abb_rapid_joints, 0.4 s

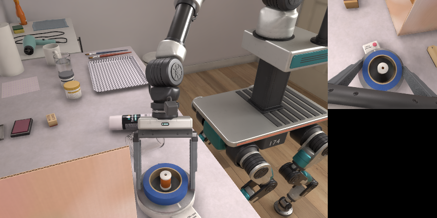R joints -7 71 36 67 -20 28 -39, 631 394 812, 17 47 -87, 94 -35 0, 121. Torso joints 215. Camera 783 791 1326, -29 -77 -56, -93 36 -1
MoveAbsJ [-6.6,71.5,35.7,67.1,-20.1,27.8,-39.3], vmax, fine, tool0;
g_MoveTo 120.9;
Set_torso [214.9];

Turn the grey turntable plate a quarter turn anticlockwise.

MoveAbsJ [-6.3,69.7,35.7,68.3,-19.8,28.2,-38.5], vmax, fine, tool0;
g_MoveTo 121.0;
